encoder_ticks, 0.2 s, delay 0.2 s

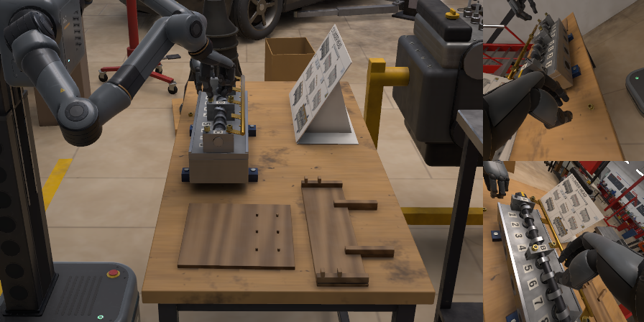R joints 32 50 -22 126 59 -84 16, 540 -139 230, -1 0 -100, 78 63 -1, 21, tips 17 28 123, 25 66 124, 6 66 124, -13 40 66. L joints 36 92 -52 123 110 -41 -43, 467 254 94, 1 0 -100, -34 94 0, 20, tips 17 -29 123, 25 -65 125, 6 -65 124, -13 -40 67. Torso joints 679. Base. Camera 618 -1826 865, 0 89 -45, 100 1 0
2411,2619,1803,3476,2724,1097,2234,21,17,28,123,25,66,124,6,66,124,-13,40,66,2456,3100,1451,3446,3296,1581,1555,20,17,-29,123,25,-65,125,6,-65,124,-13,-40,67,679,0,0,2048

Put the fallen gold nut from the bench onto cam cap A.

2414,2620,1805,3477,2727,1094,2236,21,17,28,123,25,65,124,6,66,124,-13,40,67,2445,3118,1380,3519,3202,1668,1624,20,17,-29,123,25,-65,124,6,-64,124,-13,-40,66,675,0,0,2048
